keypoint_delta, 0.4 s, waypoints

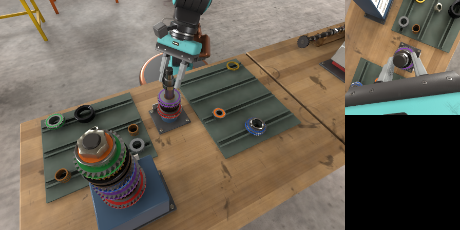R -2 381 390, -23 89 -40, -86 0 50, 40. Camera 559, 1 82 58, 100 -1 0

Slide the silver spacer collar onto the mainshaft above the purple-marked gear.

R500546501494499503506499495
